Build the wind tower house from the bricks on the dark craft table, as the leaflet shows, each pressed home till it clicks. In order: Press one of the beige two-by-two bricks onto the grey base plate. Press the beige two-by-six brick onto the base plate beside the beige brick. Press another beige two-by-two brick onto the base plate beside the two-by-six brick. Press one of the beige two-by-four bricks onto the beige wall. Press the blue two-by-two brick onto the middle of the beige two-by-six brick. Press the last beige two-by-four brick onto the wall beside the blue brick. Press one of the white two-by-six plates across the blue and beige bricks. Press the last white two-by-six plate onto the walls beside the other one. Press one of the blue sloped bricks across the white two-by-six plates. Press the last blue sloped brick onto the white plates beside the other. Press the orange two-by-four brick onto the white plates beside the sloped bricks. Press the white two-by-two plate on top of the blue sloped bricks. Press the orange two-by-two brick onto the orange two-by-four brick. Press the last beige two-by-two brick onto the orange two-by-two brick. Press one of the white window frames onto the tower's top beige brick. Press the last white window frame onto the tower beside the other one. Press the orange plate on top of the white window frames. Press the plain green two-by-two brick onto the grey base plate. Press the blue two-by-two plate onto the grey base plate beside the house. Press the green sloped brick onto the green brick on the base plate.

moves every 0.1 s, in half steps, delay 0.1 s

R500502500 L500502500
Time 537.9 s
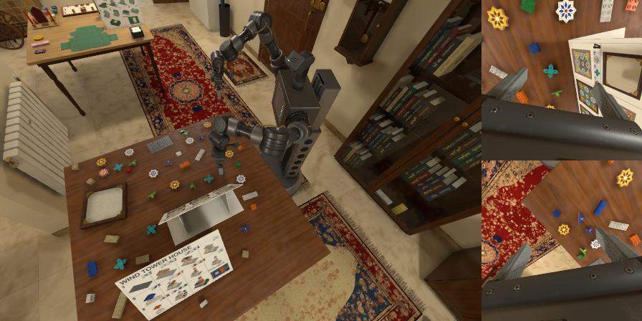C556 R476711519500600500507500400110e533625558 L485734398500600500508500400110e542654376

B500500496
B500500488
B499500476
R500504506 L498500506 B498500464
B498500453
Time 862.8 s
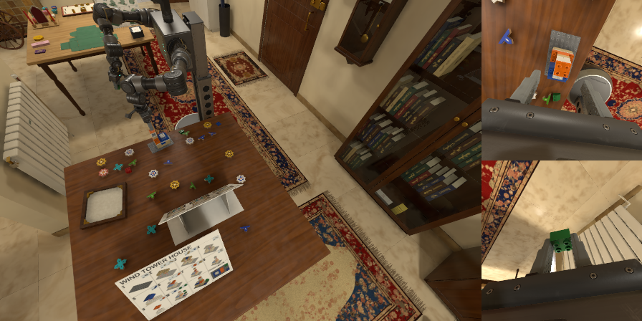C556 R285745568466594503489500401031e291649613 L369740470500600500441500581069e428661469

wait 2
B500500501
B500500506
B500500514
R500502500 B501500522
R502502498 B501500529
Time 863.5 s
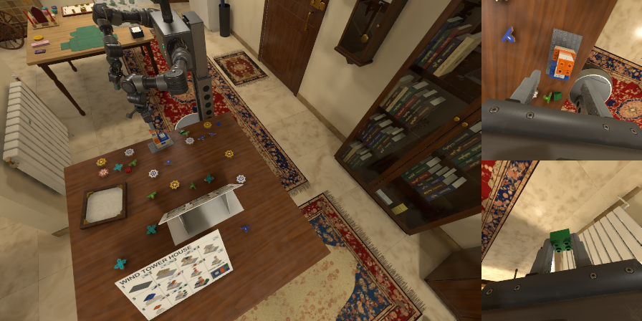C556 R285745566466594503491500400031e291649611 L371740469500600500440500580069e430660470

B501500536
L502502500 B501500542
B501500549
B501500555
L502502500 B501500560
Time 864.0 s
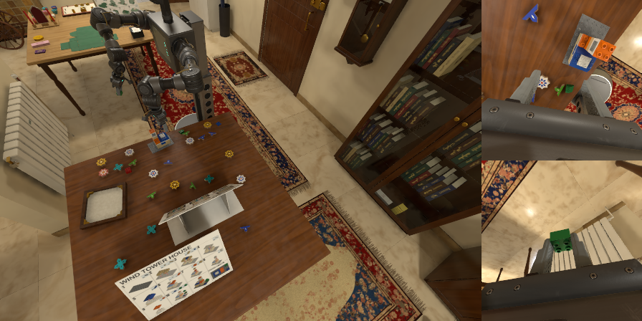C556 R295745549466594498505500400031e294649595 L394740466500600500429500570069e452660476

R502502498 B502500565
L502502502 B502500570
B502500573
B501500577
B501500580
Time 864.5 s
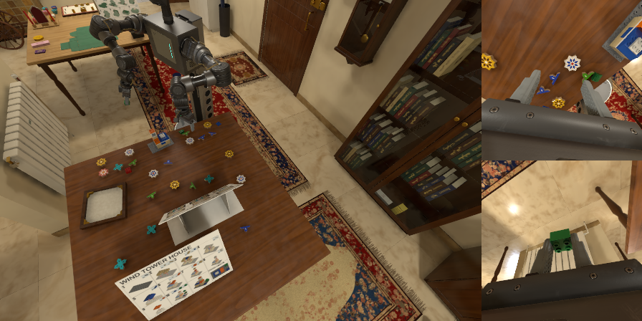C556 R317745525467594490529500404031e305649570 L433740469500600500414500551069e487660492

L502502502 B502500582
L502502500500498500500 B502500583
R500502500 B502500585
B502500586
B502500584
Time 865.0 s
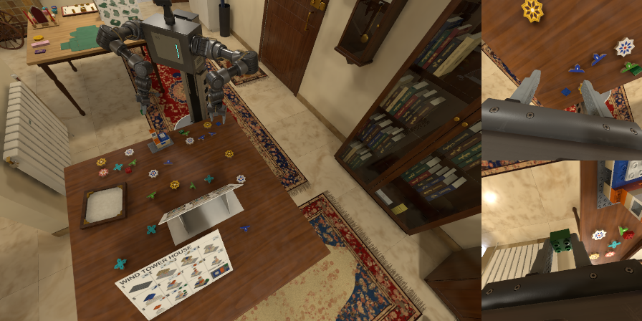C556 R352745504472594480557500418031e327649542 L480740486500600500402500521069e524660525

B502500583
B502500581
B502500580
B501500576
B501500573
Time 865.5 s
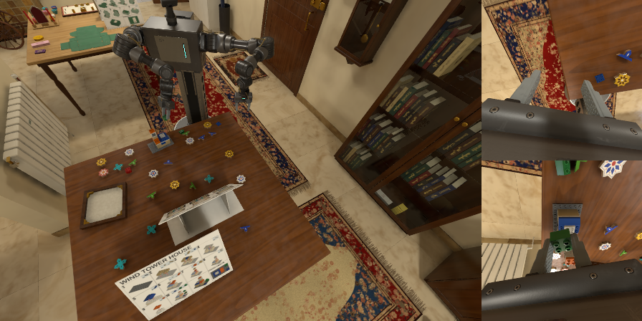C556 R391745494479594473580500439031e355649523 L519740517500600500401500490069e549660567

B502500568
B502500564
L496502498 B501500559
B501500553
R496502500 B501500547
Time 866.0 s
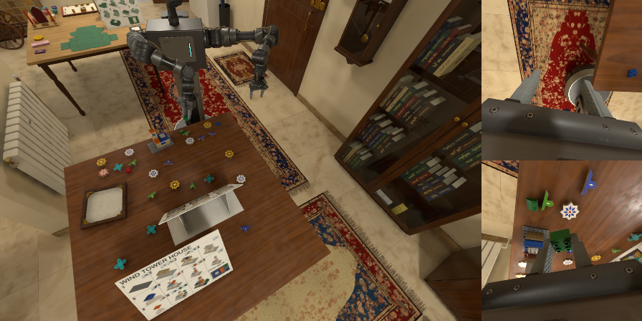C556 R424745496487594468592500461031e382649515 L542740549500600500406500465069e558660606

B501500542
B501500535
L498502498500502500500 B501500527
B501500520
R498502500 B500500512
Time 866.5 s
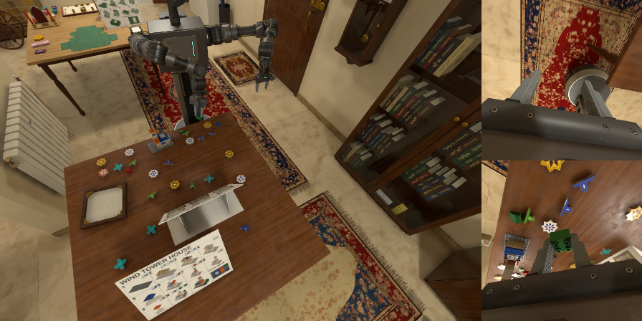C556 R442745500491594467597500474031e398649513 L551740569500600500412500453069e559660628

L498500496 B500500506
hold
R498502498
R498502498 L500504500
hold
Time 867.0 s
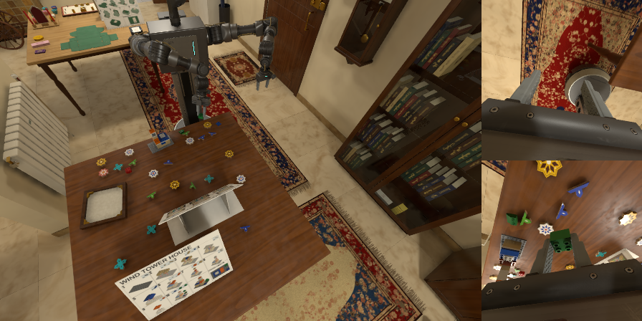C556 R446745501493594466597500478031e401649513 L552739573500600500413500451069e559660632

hold
hold
R482506490500520500500
R463510477500544500500e492496496
R447514469500562500500e488494494
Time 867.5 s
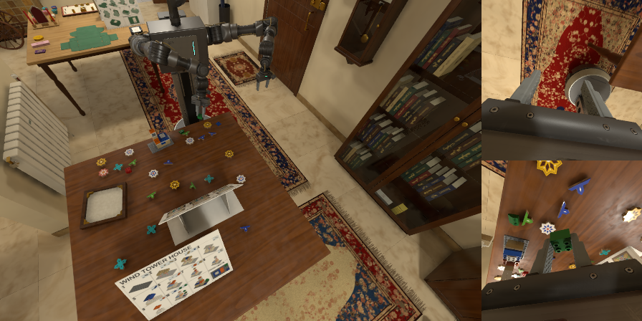C556 R443745500490594467595500469031e401649512 L552740573500600500413500451069e559660632

R441514465500570500500
R437514465500574500500
R437516465500574500500e478508481
R439516465500572500500e478504483
R441516467500572500500e472508479
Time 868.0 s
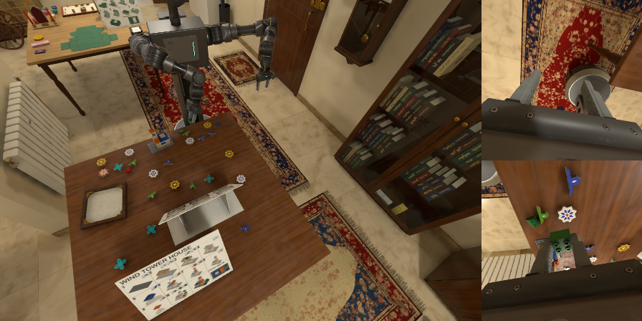C556 R428749491473594479560499420031e396652508 L552740573500600500413500451069e559660632

R441514469500574500500e472508479
R441514467500574500500e468506479
R443514465500574500500
R443516467500574500500
R443516467500574500500e459514475
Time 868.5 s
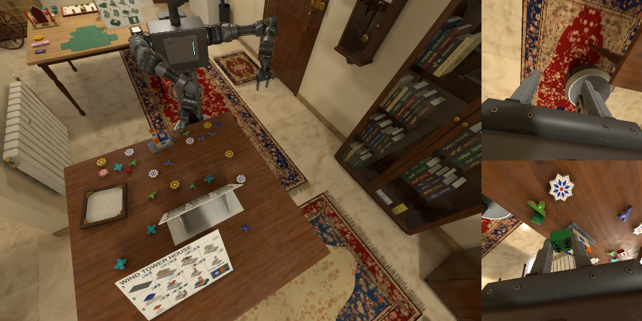C556 R414752483466594500500500400031e389655503 L552740573500600500413500451069e559660632

R445516467500572500500e457512477
R447514467500572500500e453520475
R447516467500574500500e443526473
R447516465500574500500e447520477
R447516465500574500500e448512481
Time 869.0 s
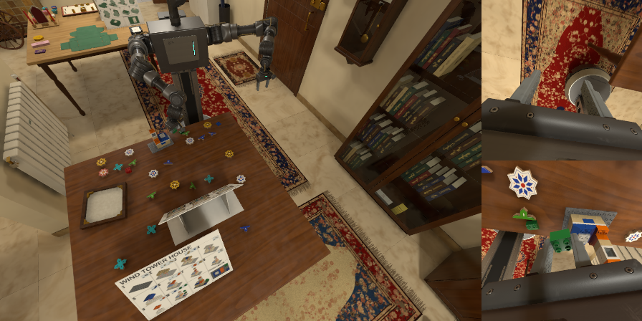C556 R400755475473594520440500420031e378662496 L552740573500600500413500451069e559660632

R449514465500572500500
R449514465500574500500
R449516463500574500500
R449516463500574500500
R451516463500572500500e434516486
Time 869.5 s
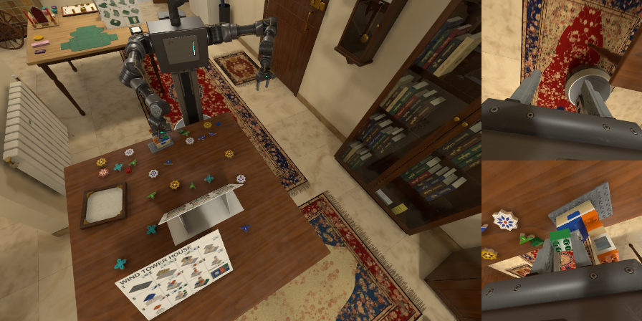C556 R387759465490594533404500473031e364668491 L552740573500600500413500451069e559660632

R455514465500572500500e434506490
R455514465498568500500e430512492
R457512463498564498500e432516496
R453516465500566500500
R455518465500568500500
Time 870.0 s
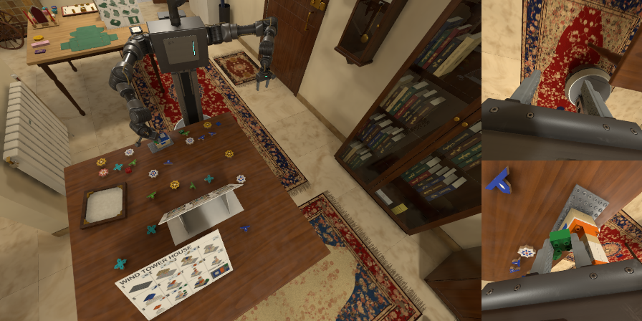C556 R376762456511594532405500532031e348674489 L552740573500600500413500451069e559660632

R455532475500568500500
R454546483500566498500
R454570499500552498500
R460582509498536500500
R470574515498522500500
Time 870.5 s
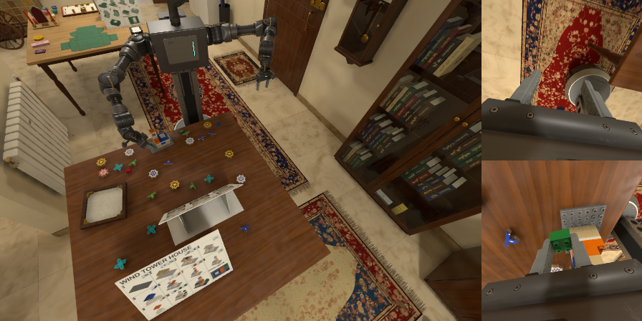C556 R365773453526594523434500575031e328683490 L552740573500600500413500451069e559660632

R482554512500514500500
R492528506
R496512504500502500500
hold
hold
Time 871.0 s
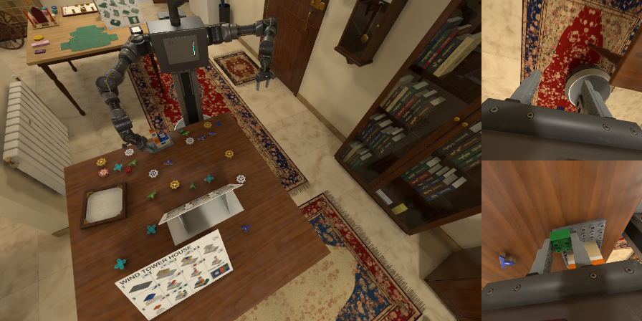C556 R361782455528594520441500581031e321691493 L552740573500600500413500451069e559660632

hold
hold
R502502498
hold
R502502500
hold
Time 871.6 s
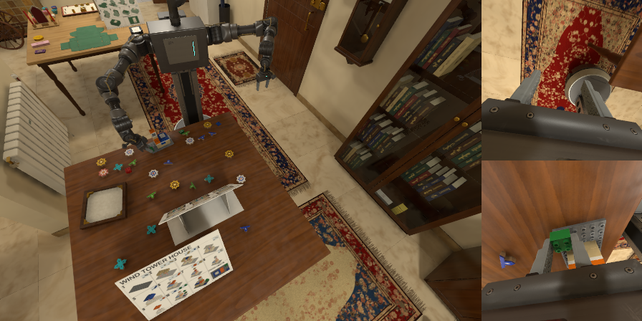C556 R361782454528594520441500581031e321691493 L552740573500600500413500451069e559660632

hold
hold
R508508506
R514514512
R512512510
hold
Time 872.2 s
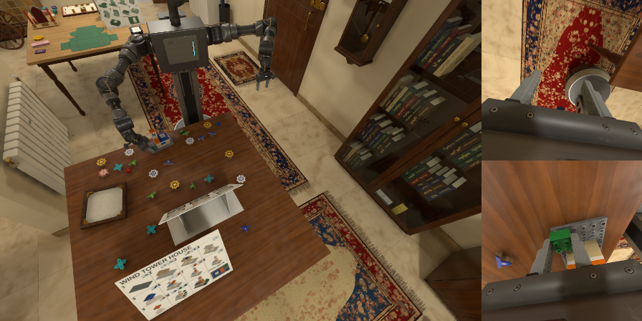C556 R363784456528594520441500581031e321692493 L552740573500600500413500451069e559660632

hold
R500502500
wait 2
R500504500500498502500
hold
R500506500
R500506500
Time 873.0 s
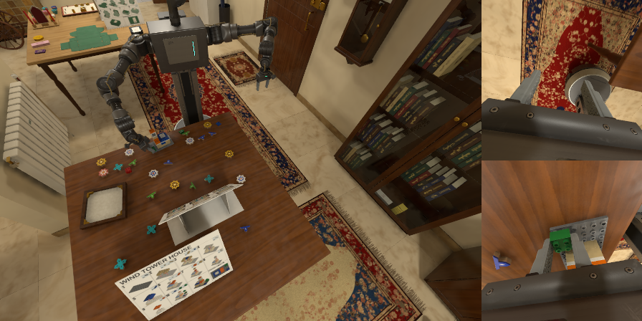C556 R363784456527594520441500580031e321692493 L552740573500600500413500451069e559660632

R500506500
R500508500
R500512500
R500516500
R498522500
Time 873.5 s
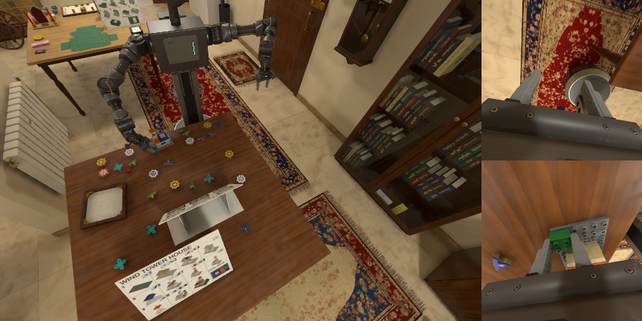C556 R363785456527594520441500581031e322693493 L552740573500600500413500451069e559660632

R498524500
R498520500500500500500
hold
hold
R498512500
R498504500500500500510
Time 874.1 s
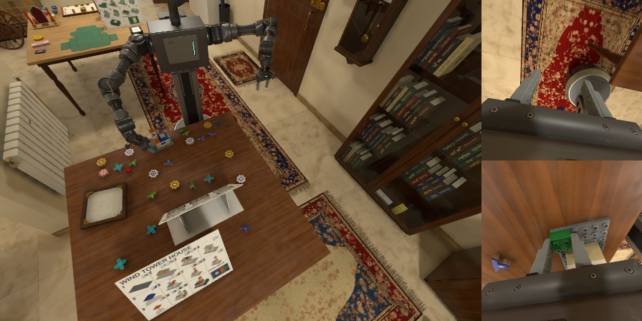C556 R363786456527594520441500581031e322693493 L552740574500600500413500451069e559660632

hold
hold
R500502500
R502496500
R504470498
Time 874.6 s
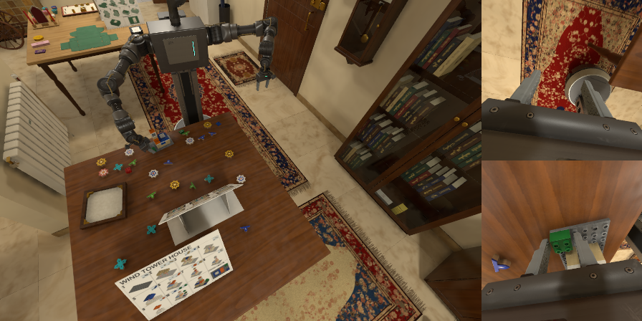C556 R363786456527594520441500581041e321693493 L552740573500600500413500451069e559660632

R506440494500498500508
R516414486500492500500
R528404481500486500500
R543402479500484500500e550422483
R552410485500486500500e552420489
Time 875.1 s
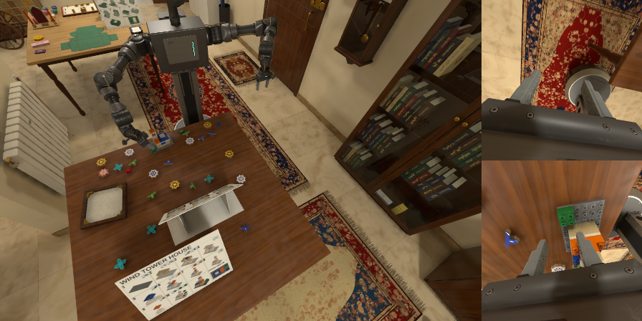C556 R366770454527594521437500578049e323684492 L552740573500600500413500451069e559660632

R568436512502490500500
R581466540
R589494558
R589508564500500500500
R588518566
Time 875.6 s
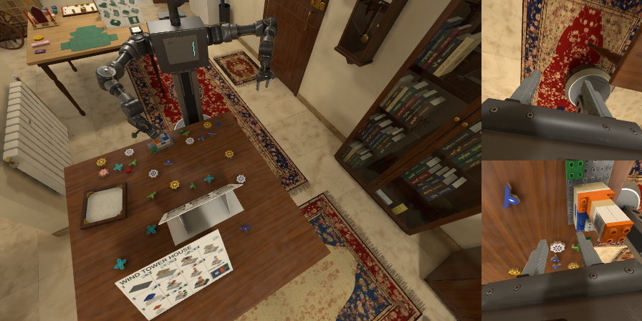C556 R386756460525594523431500573049e331674490 L552740573500600500413500451069e559660632

R588522566
R586524566500498500500
R586524568
R586524568e548516497
R584524568e552512497
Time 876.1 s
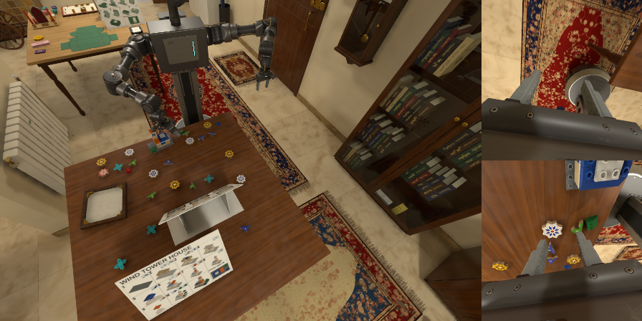C556 R408762477524594523431500572049e338680489 L552740573500600500413500451069e559660632

R586524568500498498500
R584524568
R584524566
R584526568500498500500
R586524568
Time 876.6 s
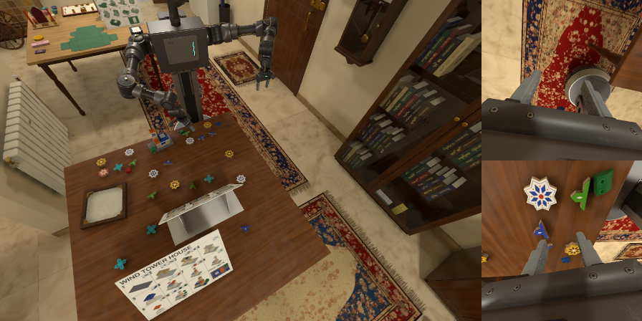C556 R429767494524594524430500572049e353685490 L552740573500600500413500451069e559660632

R586524568
R586524566
R586526568500498498500
R584524568e583512530
R584524568e587506534
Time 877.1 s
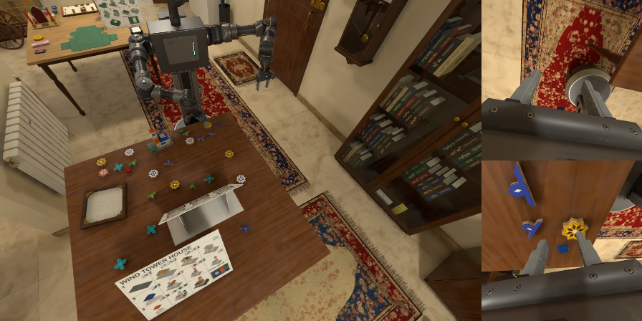C556 R451773511524594524429500571049e373692495 L552740573500600500413500451069e559660632

R584524566500498500500e587510542
R579522562e581512544
R563516549
R543514535
R522508519
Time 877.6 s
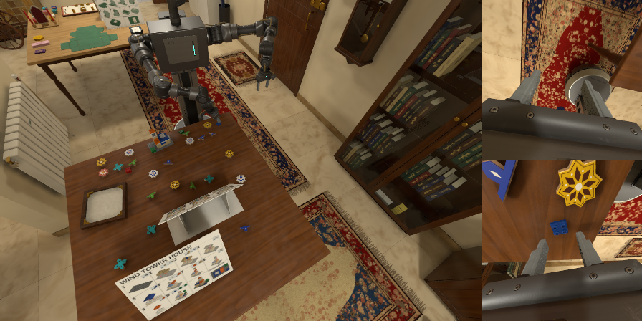C556 R470778526524594525428500570049e394695505 L552740573500600500413500451069e559660632

hold
R500502498
hold
hold
R500526500
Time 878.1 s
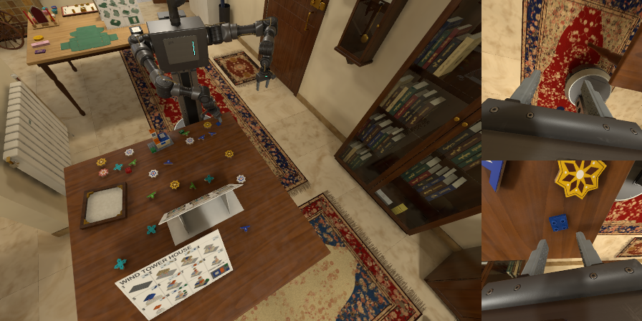C556 R472778527524594525428500570049e397696507 L552740573500600500413500451069e559660632

R500548498
R500556498
R502544496
R502526498
R500512500
